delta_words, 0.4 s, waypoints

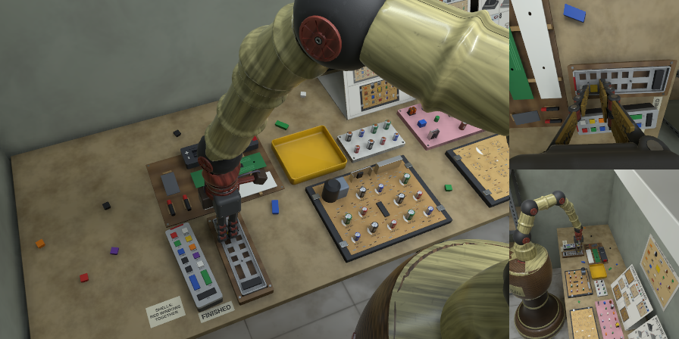R -52 916 514, 0 100 0, 37 0 -93, 23. Base. Camera 957, 1 80 60, 100 -2 0

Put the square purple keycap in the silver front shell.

R up 79 near 1 tipaway 0
